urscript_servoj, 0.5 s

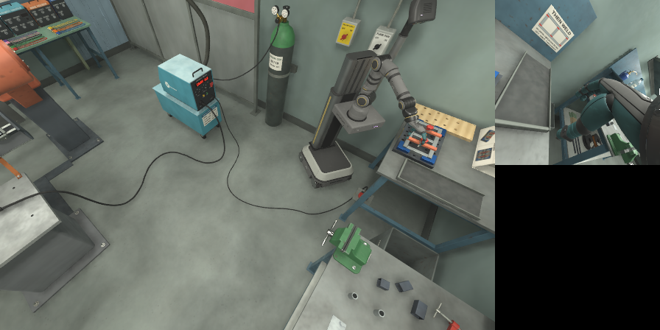R joints -27 -10 -29 118 15 15 -26, 519 -1 405, 34 0 -94, 93 14 34, 70, tips 12 -2 104, 18 80 106, 4 81 106. Torso joints 491. Base. Camera 1044 -1114 1325, -55 13 -83, 25 97 -2
servoj([-0.4683, -0.1740, -0.5139, 2.0533, 0.2571, 0.2684, -0.4508])
rq_move(34)
set_thumb([0.012, -0.002, 0.104])
set_index([0.018, 0.080, 0.106])
set_middle([0.004, 0.081, 0.106])
set_torso([0.491])
set_base([0.000, 0.000, 0.0000])

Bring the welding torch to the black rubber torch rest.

servoj([-0.4668, -0.1733, -0.5118, 2.0531, 0.2547, 0.2676, -0.4482])
set_thumb([0.012, -0.002, 0.105])
set_base([-0.023, -0.058, -0.2685])
